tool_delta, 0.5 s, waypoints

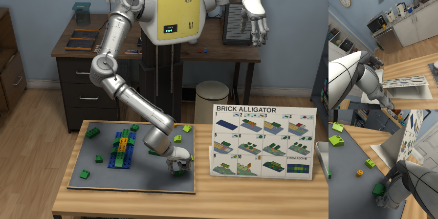R 70 1190 1223, 0 100 0, 96 0 29, 24, tips 14 23 134, 16 79 135, 7 47 80, -11 43 71. L 326 670 1412, 0 100 0, -36 0 93, 104, tips 9 10 133, 25 -112 135, 6 -113 135, -11 -113 131. Base. Camera 1222, 0 58 81, 100 -1 0

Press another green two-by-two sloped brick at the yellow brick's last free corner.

R501500501500500500490t501506500i500491500m500500500r500500500 L500500500500500500500 B500500500
